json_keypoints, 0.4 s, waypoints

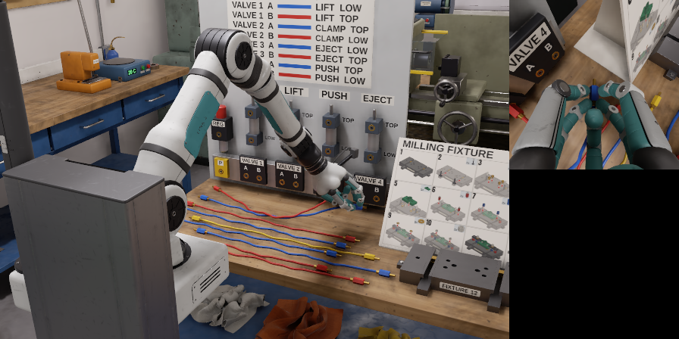R 698 -182 86, 35 -51 -79, -85 17 -49, 21, tips 0 -25 147, 23 -7 147, 6 8 145, 12 -17 93, -10 -4 145. Base. Camera -719 -664 799, 81 45 -38, 47 -88 -3
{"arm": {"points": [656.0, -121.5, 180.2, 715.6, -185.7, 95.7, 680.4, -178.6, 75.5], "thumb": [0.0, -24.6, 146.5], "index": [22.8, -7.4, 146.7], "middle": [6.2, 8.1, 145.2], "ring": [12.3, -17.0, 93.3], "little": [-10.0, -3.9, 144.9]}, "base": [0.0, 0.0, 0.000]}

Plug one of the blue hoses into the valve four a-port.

{"arm": {"points": [649.6, -138.2, 186.6, 719.2, -178.2, 96.5, 697.0, -179.4, 83.5], "thumb": [0.0, -24.7, 146.6], "index": [22.8, -7.6, 146.1], "middle": [-1.9, 0.4, 138.3], "ring": [12.0, -16.7, 94.0], "little": [-0.7, 2.4, 138.2]}, "base": [0.1, 0.0, 0.000]}
